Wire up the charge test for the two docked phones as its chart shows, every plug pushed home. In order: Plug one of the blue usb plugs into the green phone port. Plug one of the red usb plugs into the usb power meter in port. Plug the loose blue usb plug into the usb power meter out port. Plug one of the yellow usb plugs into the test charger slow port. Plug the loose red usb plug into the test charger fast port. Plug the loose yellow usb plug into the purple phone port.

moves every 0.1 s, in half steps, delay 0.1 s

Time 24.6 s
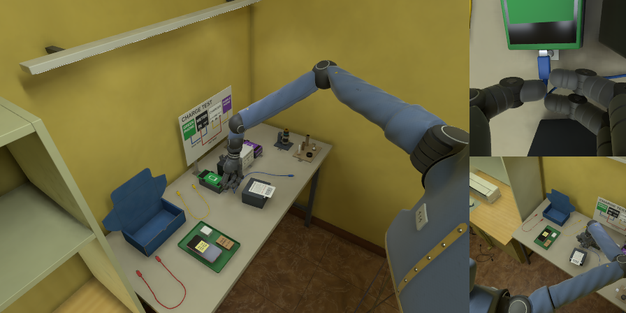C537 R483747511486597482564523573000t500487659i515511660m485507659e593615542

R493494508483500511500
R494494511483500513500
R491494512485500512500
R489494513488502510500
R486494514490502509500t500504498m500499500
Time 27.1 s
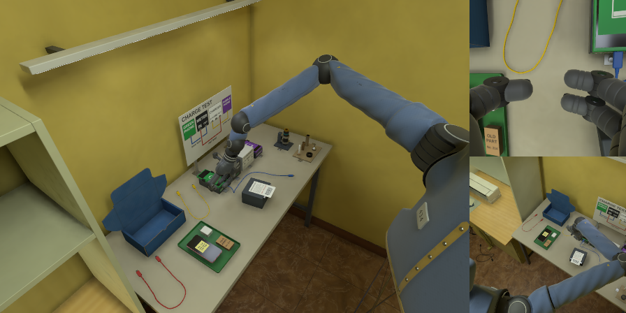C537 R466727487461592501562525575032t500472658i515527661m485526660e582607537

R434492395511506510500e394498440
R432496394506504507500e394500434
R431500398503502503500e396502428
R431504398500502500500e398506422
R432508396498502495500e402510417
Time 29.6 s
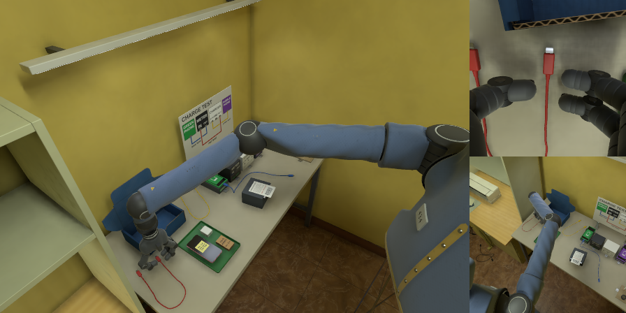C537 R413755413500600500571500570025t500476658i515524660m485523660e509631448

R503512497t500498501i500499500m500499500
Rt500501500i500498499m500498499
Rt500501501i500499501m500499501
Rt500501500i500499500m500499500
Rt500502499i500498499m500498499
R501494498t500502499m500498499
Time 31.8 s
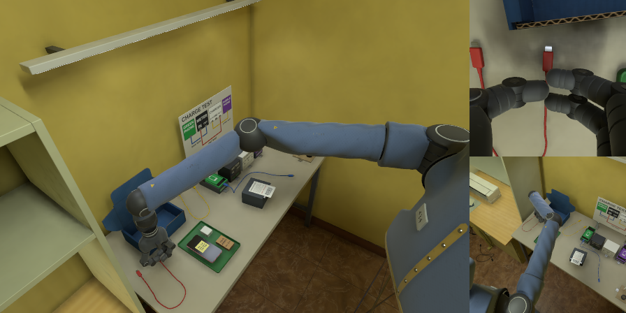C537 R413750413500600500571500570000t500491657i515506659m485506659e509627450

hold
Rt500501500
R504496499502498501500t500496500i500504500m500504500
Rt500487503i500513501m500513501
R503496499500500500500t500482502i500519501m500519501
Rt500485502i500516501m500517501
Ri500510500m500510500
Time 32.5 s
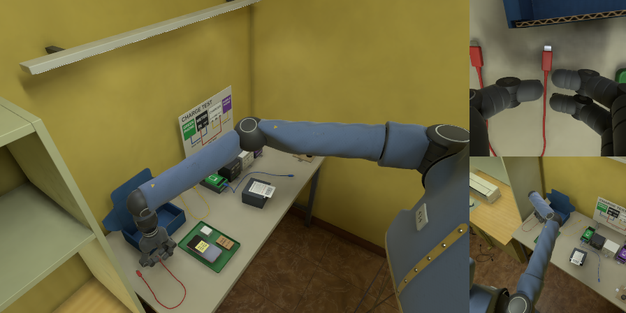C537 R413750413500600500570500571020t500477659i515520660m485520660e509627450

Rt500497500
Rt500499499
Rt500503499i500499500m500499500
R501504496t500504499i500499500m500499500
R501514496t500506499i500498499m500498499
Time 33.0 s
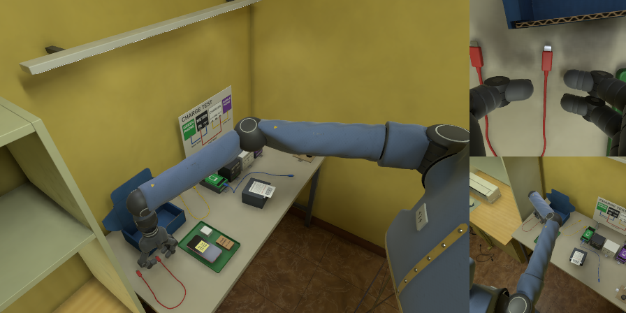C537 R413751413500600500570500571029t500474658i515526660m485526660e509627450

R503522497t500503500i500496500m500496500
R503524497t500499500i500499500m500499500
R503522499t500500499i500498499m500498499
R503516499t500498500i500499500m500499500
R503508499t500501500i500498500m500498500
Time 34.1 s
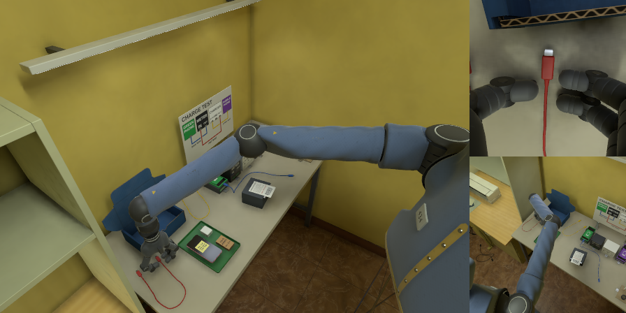C537 R413758412500600500570500571019t500479657i515520659m485520659e509631449

R503472499t500501500
R503468499m500499500
R503476499t500503501i500497501m500497501
Rt500503501m500497501
R501496498t500503501i500496501m500496501
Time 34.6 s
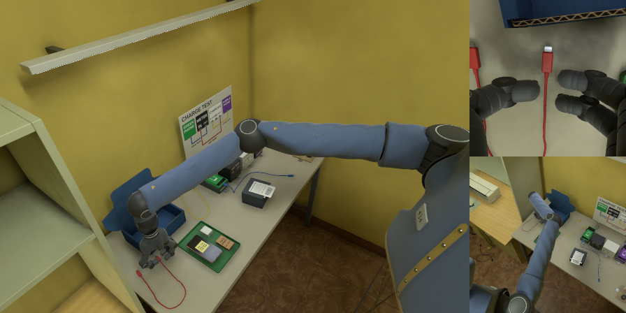C537 R414752413500600500570500571015t500481658i515519659m485519659e509628450

Rt500503501i500496501m500496501
Rt500503500i500495500m500495500
Rt500503500i500495500m500495500
R503494499t500491500i500509500m500509500
R503488499t500487500i500514500m500514500
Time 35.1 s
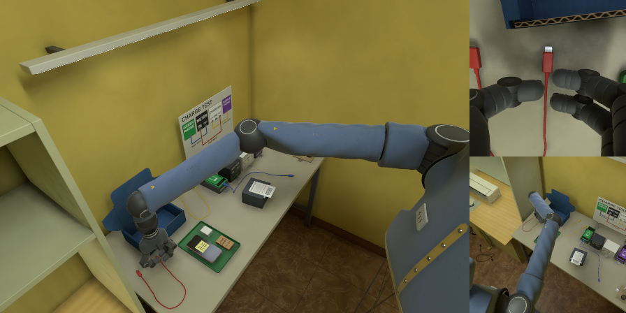C537 R413752413500600500570500571005t500485658i515512660m485512660e509628450

R503486497m500513500
Rt500494500
hold
hold
hold
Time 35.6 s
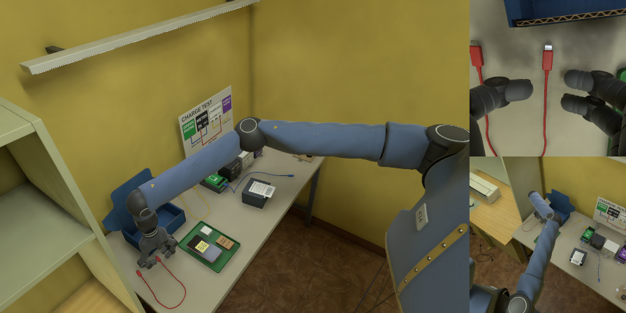C537 R413750412500600500570500571032t500472659i515527660m485526660e509627450

R501506498t500505500i500495500m500495500
R500516500
R501524498i500495500m500495500
R503524499t500501499i500500499m500499499
R503518499t500501500i500499500m500499500
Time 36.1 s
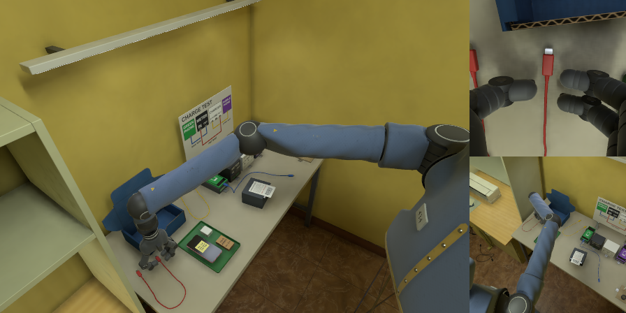C537 R413756413500600500571500571023t500477658i515522660m485522660e509630449

R503512499t500499500i500499500m500499500
Rt500501499i500497499m500497499
Rt500501500i500499500m500499500
Rt500504500i500496500m500496500
Rt500504501i500496501m500496501
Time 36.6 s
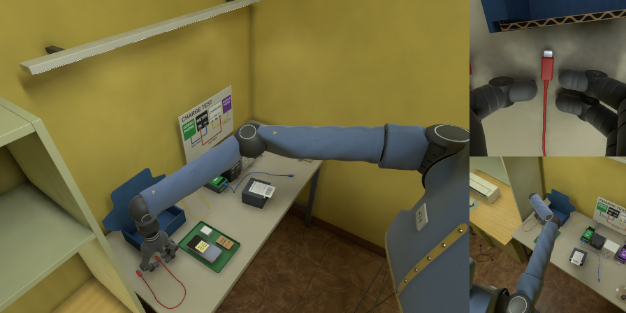C537 R413757413500600500570500571019t500478658i515520660m485520660e509632448

Rt500504500i500496500m500495500
Rt500504500i500495500m500495500
Ri500495500m500495500
Rt500503500i500495500m500495500
Rt500503500i500495500m500495500
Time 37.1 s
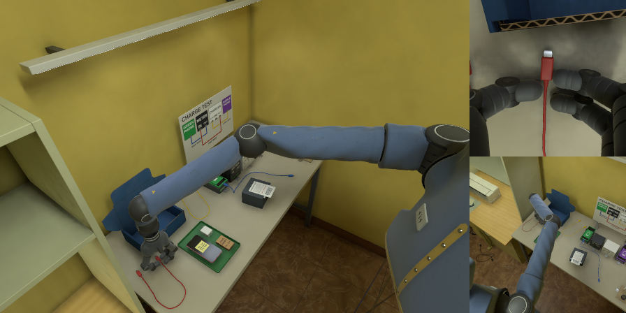C537 R413757413500600500570500571006t500484658i515513660m485512660e509632448

Rt500504500i500495500m500495500
Rt500504500i500499500m500496500
Rt500501499i500499499m500499499
Rt500503498i500496498m500498499
hold
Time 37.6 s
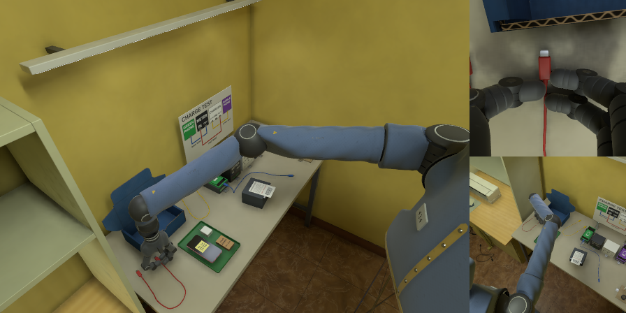C537 R413757413500600500570500571001t500486658i515511660m485508659e509632448

hold
R501492496
R501484496
R503474499
R503468499500502500500
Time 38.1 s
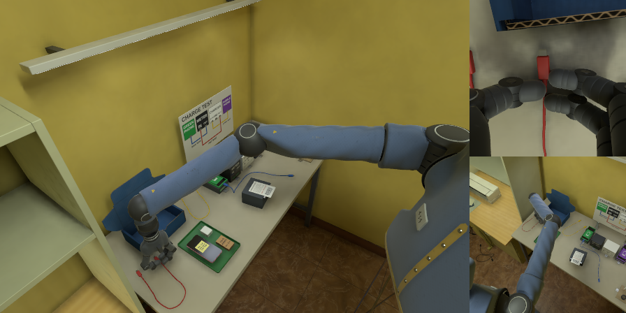C537 R413755413500600500570500571000t500486658i515510660m485507659e509630449

R503470499
R503478499
R503488499
hold
hold
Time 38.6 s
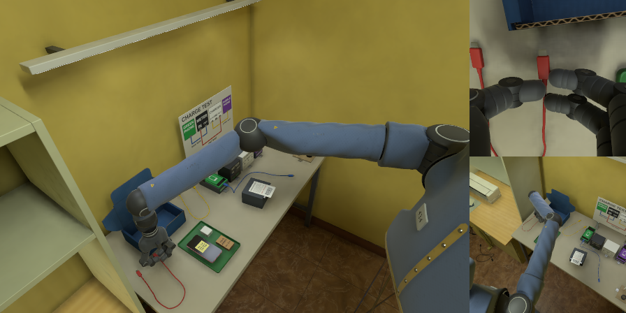C537 R413750413500600500571500570000t500486658i515510660m485507659e509627450

R501490498
R499482497499502502500
R499474497499504502500
R499466497501506503500
R495454496501508504500
R493444495500510506500
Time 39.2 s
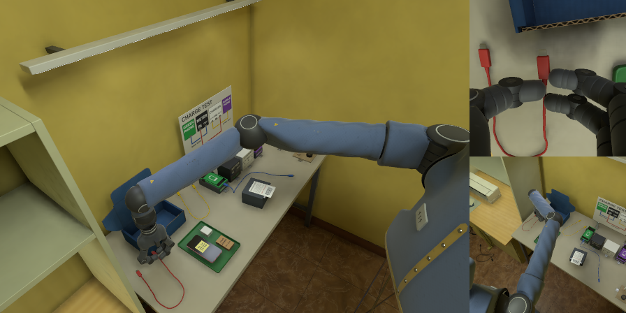C537 R412744413498600500574501568000t500486658i515510660m485507659e510623453

R489434496499512508500
R488424498499512508500
R486414497499514508500
R483402494498518510500e504454506
R483392494498520510500e508432503
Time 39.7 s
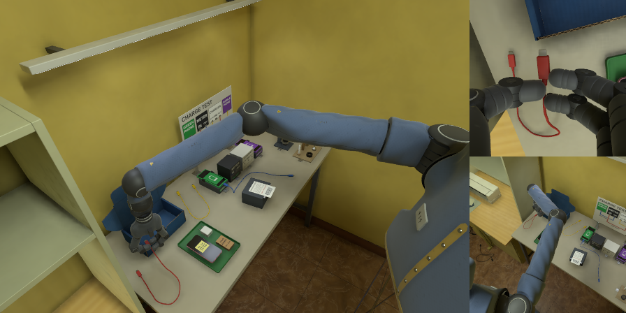C537 R408724412490599500581508558000t500486658i515510660m485507659e512611459

R483384494496520511500e509428503
R481376495495522513500e511440506
R478370496495522513500e511446504
R477366494495522513500e515428495
R477368494495524513500e517422489
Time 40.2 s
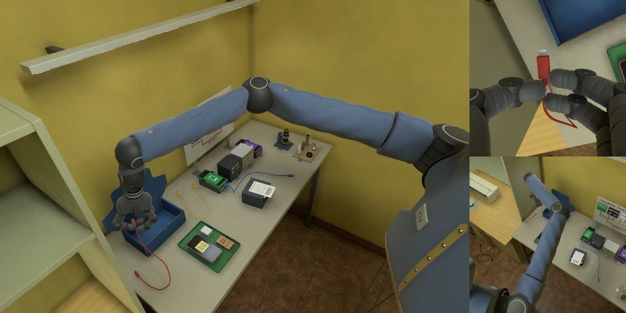C537 R402691411478598499589520540000t500486658i515510660m485507659e517590461

R479368492495524515500e515436493
R481370493493522514500e514450497
R487376500493520512500e516454497
R494382504493520512500e523436496
R507394505494518511500e528436504
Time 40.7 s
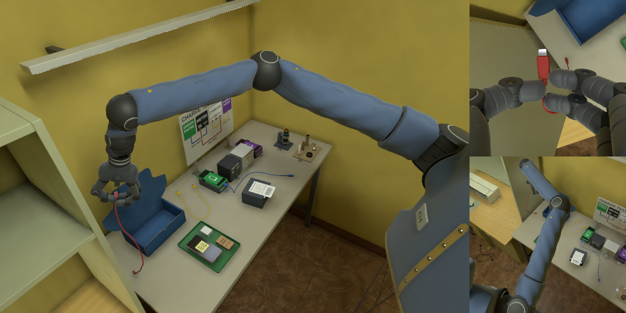C537 R396656411465594500592534518000t500486658i515510660m485507659e523571462

R518400509495516509500e529450515
R529414513495514509500
R540424519497512508500e538456531
R552434526498510506500e548444532
R564444528499508504500
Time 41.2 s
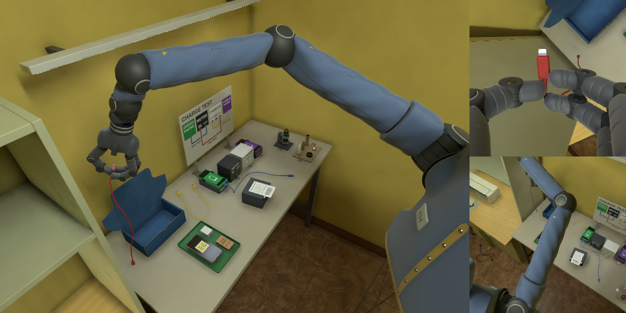C537 R403632415457590501590542504000t500486658i515510660m485507659e535555470

R576454530499506502500
R584464537502506501500e559464554
R596476541503504497500e569456551
R606484543e572470560
R615492546504500495500e572488571
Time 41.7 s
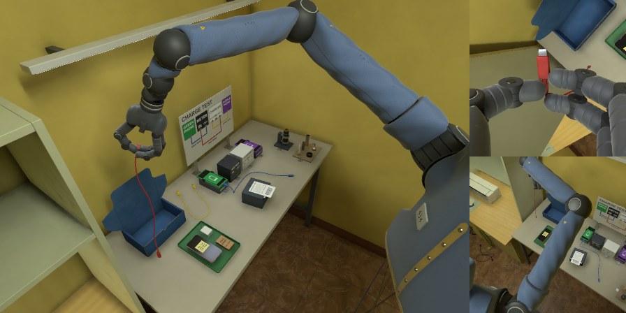C537 R426622426456590504590544499000t500486658i515510660m485507659e555545487

R620496550504500495500e573496574
R622496551504500495500e576500572
R624498552505500493500e577502569
R620498550505500493500e577506562
R619498548505500493500e580510561
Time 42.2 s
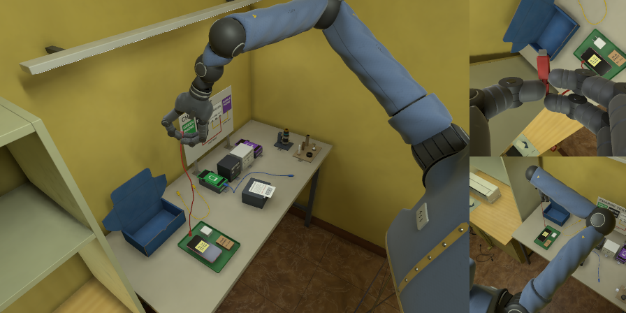C537 R459622441458590508591543501000t500486658i515510660m485507659e578543507

R615506546505500493500e576516560
R609516546505500493500e574518555
R599526543505500493500e575514546
R594534541505500493500e569522544
R587544540507498494500e559538549
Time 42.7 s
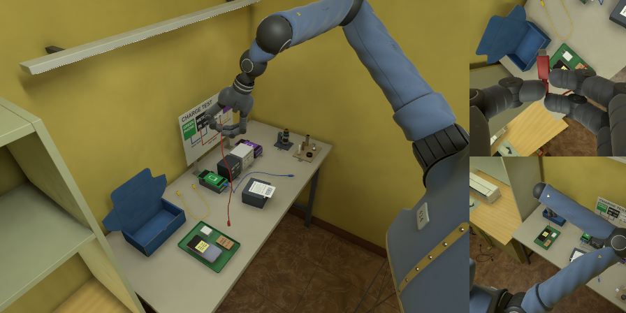C537 R489627455461591511592539502000t500486658i515510660m485507659e600547522

R585554542507496494500e558548551
R580560542507492494500e556554550
R576566543507490492500e554558550
R572574543507488492500e551564546
R567580544507486492500e551574546
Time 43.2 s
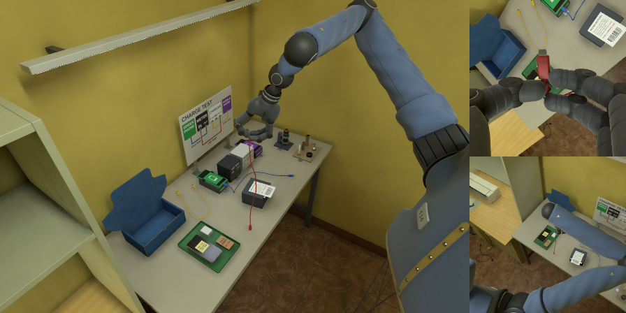C537 R511644468464592514593535511000t500486658i515510660m485507659e615561535

R564586547510482491500e552578545
R561592548510480491500e553584543
R559596549510478491500e556588540
R557594553510474489500e563590538
R553590558510472489500e569596534
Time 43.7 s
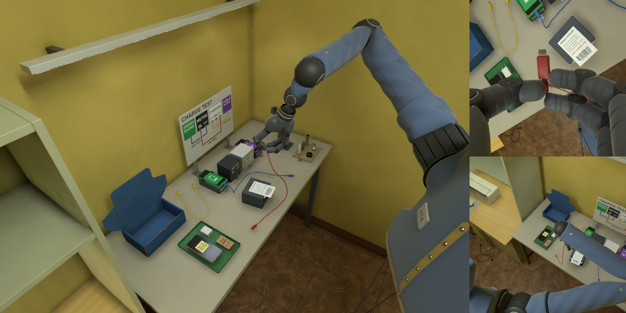C537 R527670482468594515591526531000t500486658i515510660m485507659e629583546

R548586562509472488500e573596529
R535582562506474489500e569588521
R520580561506474489500e558574515
R507578562503474491500e548564509
R496576563501476492500
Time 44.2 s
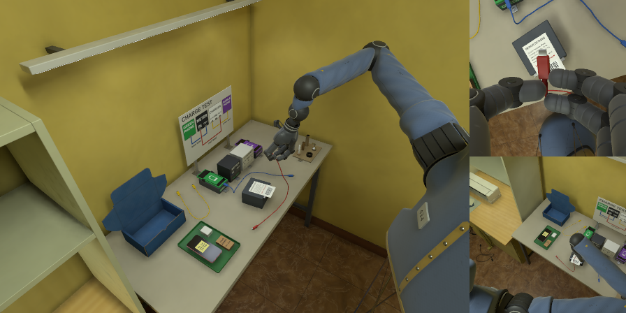C537 R537694500475596513582514556000t500486658i515510660m485507659e645604551

R483574564498478493500
R469574561496480492500
R456572556496484494500
R444572548493486495500e458496499
R436568541492490497500e441486498
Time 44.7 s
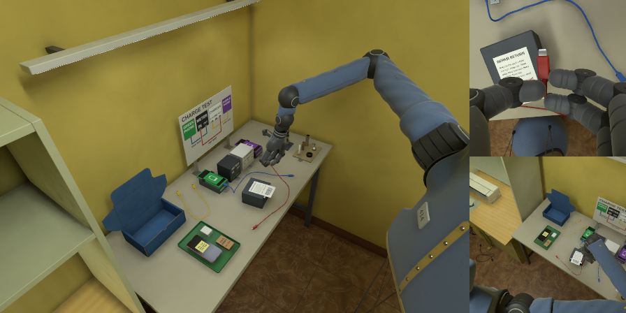C537 R529716517481598505571510570000t500486658i515510660m485507659e640608551

R429564536492492499500e430484494
R430558528492494499500e426486492
R432554524494496500500
R438546518494498500500
R446542512493498502500
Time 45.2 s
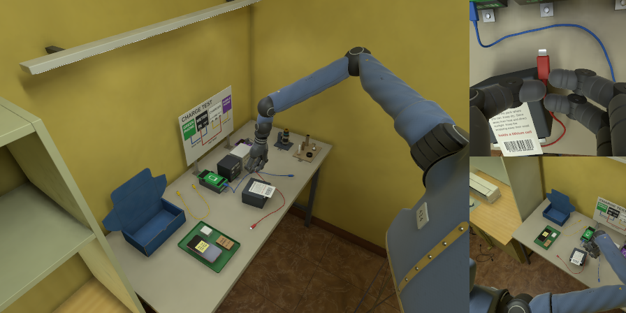C537 R511735526485599496566513574000t500486658i515510660m485507659e619604549

R453534506495498502500e453526494
R461532503497498501500e459538496
R471528498e469540497
R479524494499502502500e480536497
R486516493e486532497
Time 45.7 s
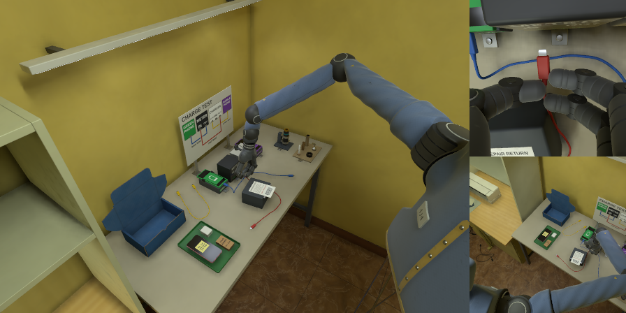C537 R500745528485599492565516574000t500486658i515510660m485507659e609612547

R490508492e490528498
hold
R502500494
R501498496
hold
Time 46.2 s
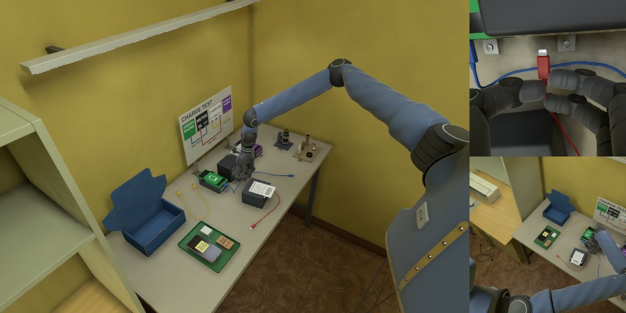C537 R498748527485598492566516574000t500486658i515510660m485507659e609615547

hold
hold
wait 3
R496494499498500499500
R493494502499498497500
R492496504499498496500
